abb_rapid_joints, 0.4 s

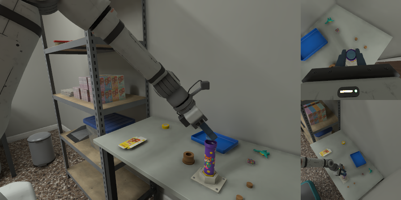R joints 12 22 111 -62 23 -95, 633 -203 181, 46 -45 -76, -70 -71 0, 27. Torso joints 446. Camera 162 -423 419, 66 71 -23, 73 -69 -4
MoveAbsJ [12.2,21.6,111.0,-61.5,23.3,-94.9], vmax, fine, tool0;
g_MoveTo 27.0;
Set_torso [445.6];

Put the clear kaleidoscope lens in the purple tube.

MoveAbsJ [12.3,22.1,111.1,-63.6,22.9,-92.9], vmax, fine, tool0;
g_MoveTo 22.8;
